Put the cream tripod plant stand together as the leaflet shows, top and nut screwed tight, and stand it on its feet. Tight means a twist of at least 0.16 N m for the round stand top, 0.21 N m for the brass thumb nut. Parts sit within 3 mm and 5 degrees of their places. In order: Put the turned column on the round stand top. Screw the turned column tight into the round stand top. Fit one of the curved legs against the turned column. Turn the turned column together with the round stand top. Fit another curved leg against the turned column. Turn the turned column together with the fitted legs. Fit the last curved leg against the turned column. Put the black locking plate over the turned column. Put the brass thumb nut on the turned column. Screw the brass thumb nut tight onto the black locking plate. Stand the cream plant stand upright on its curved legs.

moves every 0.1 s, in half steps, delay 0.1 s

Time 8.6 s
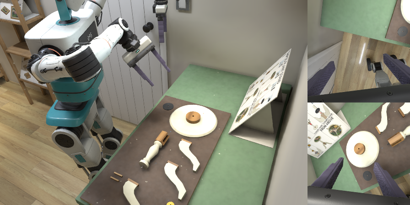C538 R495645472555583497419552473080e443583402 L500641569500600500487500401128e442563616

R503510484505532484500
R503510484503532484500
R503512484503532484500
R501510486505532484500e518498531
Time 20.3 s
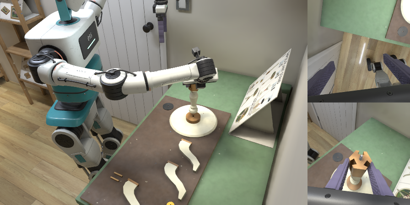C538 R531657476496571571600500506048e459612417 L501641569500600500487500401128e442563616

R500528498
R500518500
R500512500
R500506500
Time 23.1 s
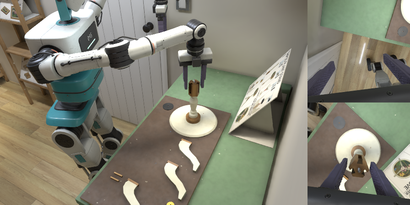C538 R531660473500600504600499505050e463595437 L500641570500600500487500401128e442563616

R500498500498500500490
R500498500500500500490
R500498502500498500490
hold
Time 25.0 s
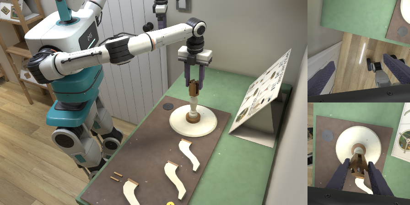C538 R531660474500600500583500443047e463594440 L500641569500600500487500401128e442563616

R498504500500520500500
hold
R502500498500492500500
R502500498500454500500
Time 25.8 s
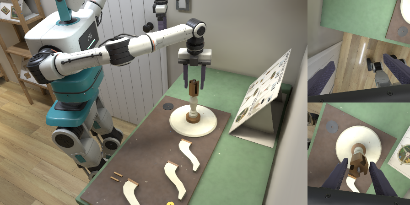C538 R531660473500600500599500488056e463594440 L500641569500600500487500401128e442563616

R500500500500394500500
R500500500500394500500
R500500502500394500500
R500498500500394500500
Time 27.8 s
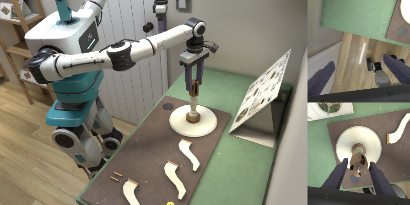C538 R531660473500600500434500425056e464599439 L500641569500600500487500401128e442563616

R500500500498394502500
R500500500500394500500
R500500500500402500500
R500500498500440500500
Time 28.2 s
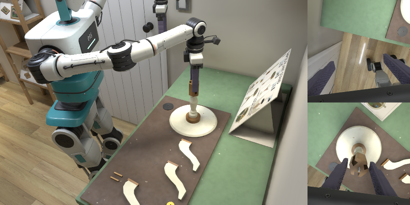C538 R531660473500600500509500400056e464599439 L500641569500600500487500401128e442563616

R500500500500480500500
hold
R500500500500500500460
R500498500500500500460
R500498500500500500460
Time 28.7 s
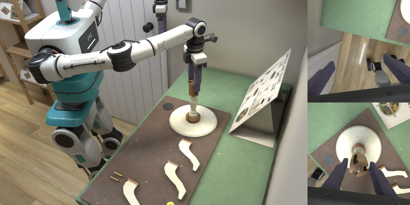C538 R531660473500600500527500404056e464600439 L500641569500600500487500401128e442563616

hold
R500500500500500500460
R500500500500500500490
R500500500500500500490
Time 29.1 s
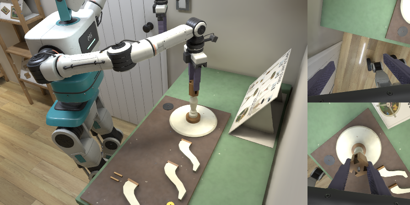C538 R531659473500600500527500404041e464600439 L500641569500600500487500401128e442563616

R500500500500500500490
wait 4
R500502500500546500500
R500502500500592500500e498492500
R500504500500604500500
R500506500500604500500
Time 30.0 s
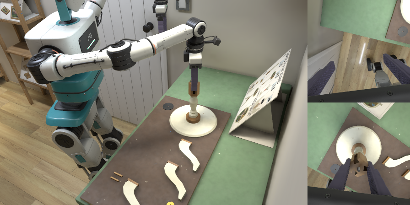C538 R531659473500600500482500402041e464599439 L500641569500600500487500401128e442563616

R500506500500606500500
R500506500500606500500
R500506500500606500500
R500506498500606500500
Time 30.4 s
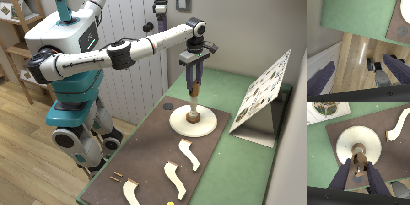C538 R531660474500600500416500446041e464598440 L500641569500600500487500401128e442563616

R500506498500604500500
R500506498500604500500
R498506498500606500500
R498506500500606500500
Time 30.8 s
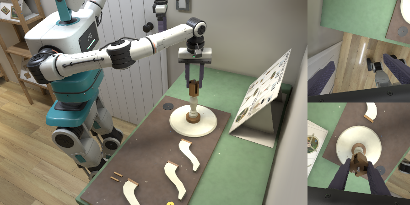C538 R531660474500600500401500515041e464598440 L500641569500600500487500401128e442563616

R498506500500606500500
R498506500500604500500
R498506500500604500500
R498506500500606500500
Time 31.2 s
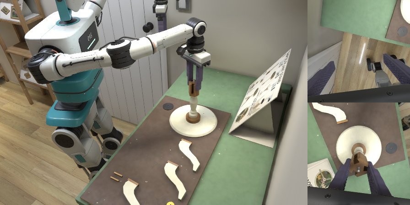C538 R531660474500600500453500588041e464597440 L500641569500600500487500401128e442563616

R498506500500606500500
R498506500500604500500
R498506500500604500500
R498506500500606500500
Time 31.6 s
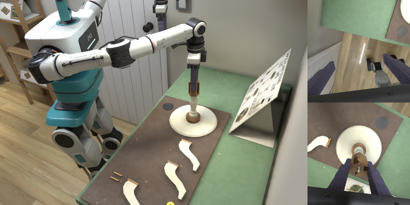C538 R531660473500600500532500595041e464597440 L500641569500600500487500401128e442563616

R498506500502606500500e500490498
R498506500502604500500
R498506502500604500500
R500506502500606500500
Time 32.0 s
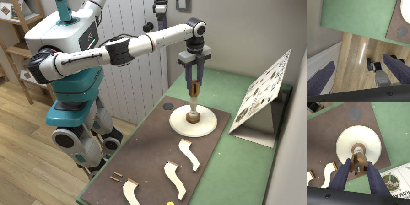C538 R531660473500600500591500541041e463595440 L500641569500600500487500401128e442563616

R500506502500606500500
R500506500500604500500
R500506500500604500500
R500506500500598500515
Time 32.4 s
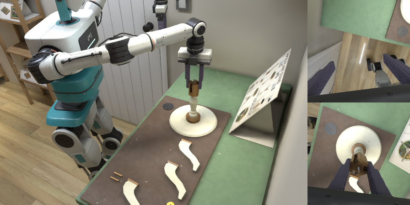C538 R531660473500600500592500461041e463594440 L500641569500600500487500401128e442563616

R500506502500560500500
hold
hold
hold
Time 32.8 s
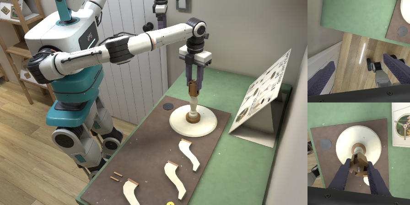C538 R531660473500600500571500430051e463593441 L500641569500600500487500401128e442563616

R500502500500500498500
R500500498500492498500
R500498498500454500500
R500500500500414502500
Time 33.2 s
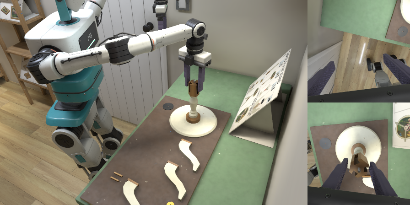C538 R531661473501600500576499436056e463594440 L500641569500600500487500401128e442563616

R500500502500398500500
R500500500500394500500
R500500498500394500500
R500500500500394500500
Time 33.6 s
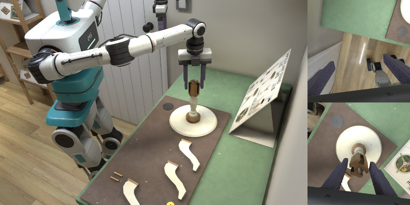C538 R530660473500600500600500498056e463595440 L500641569500600500487500401128e442563616

R500500500500394500500
R500500500500394500500
R502500500500394500500
R502500500500394500500
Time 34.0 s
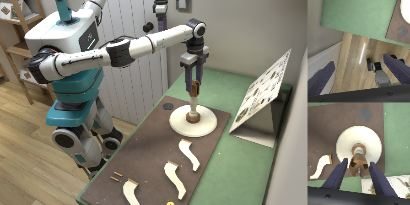C538 R531660473500600500562500579056e464596439 L500641569500600500487500401128e442563616

R500500500500394500500
R498500500500392500500
R500500502500392500500
R500500500500394500500
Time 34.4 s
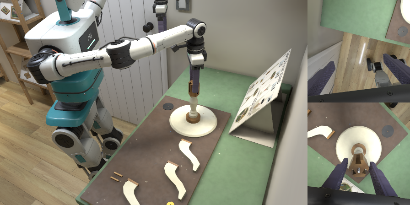C538 R530660473500600500484500599056e464597439 L500641569500600500487500401128e442563616

R500500500500394500500
R500498500500394500500
R500498500500394500500
R500500500500394500500
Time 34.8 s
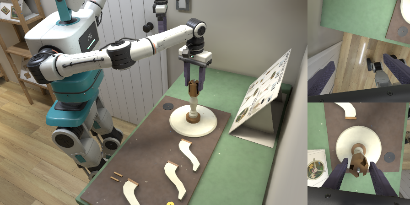C538 R531660473500600500417500555056e464598439 L500641569500600500487500401128e442563616

R500500500500394500500
R500500500500394500500
R500500500500394500500
R500500500500394500500
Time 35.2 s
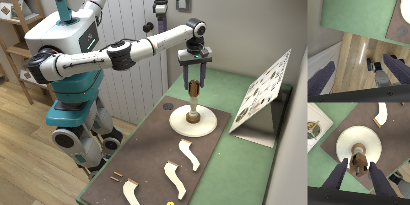C538 R531660473500600500403500477056e464599439 L500641569500600500487500401128e442563616

R500500500500394500500
R500500500498394500500
R500500500498394500500
R500500500500394500500
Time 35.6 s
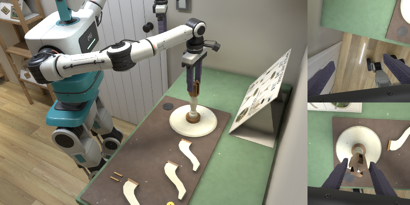C538 R531660473500600500451500413056e464599439 L500641569500600500487500401128e442563616

R500500500500394500500
R500498500500402500500
R500498500500440500500
R500500500498480500500
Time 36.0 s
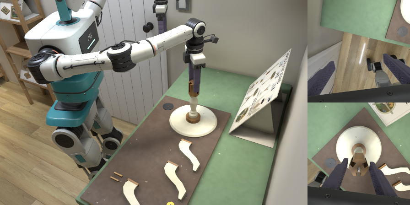C538 R531660473500600500523500403056e464600438 L500641569500600500487500401128e442563616

hold
R500500500500500500460
R500498500500500500460
R500498500500500500460
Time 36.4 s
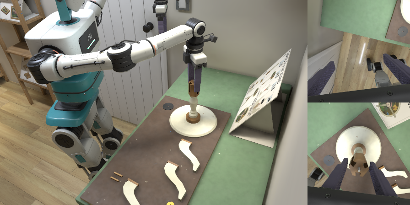C538 R531660473500600500527500404056e464600439 L500641569500600500487500401128e442563616

hold
R500500500500502500490
R500500500500502500490
R500500500500500500490
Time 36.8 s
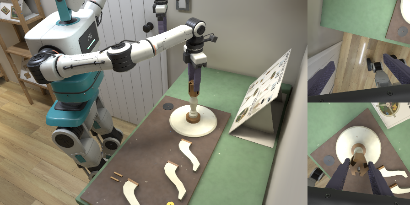C538 R531660473500600500527500404047e464600439 L500641569500600500487500401128e442563616

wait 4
R500502500500546500500
R500504500500592500500
R500504500500604500500e500494502
R500506500500604500500
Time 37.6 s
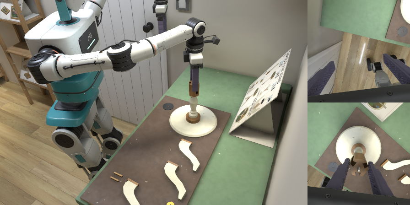C538 R531660473500600500492500400047e464599439 L500641569500600500487500401128e442563616

R500506500500604500500
R500506500500606500500
R500506500500606500500
R500506500500604500500
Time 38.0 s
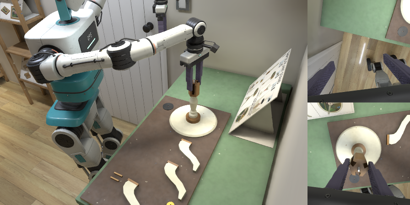C538 R531660473500600499428500430047e464598440 L500641569500600500487500401128e442563616

R500506500500604500500
R500506500500606500500
R500506500500606500500
R500506500500606500500
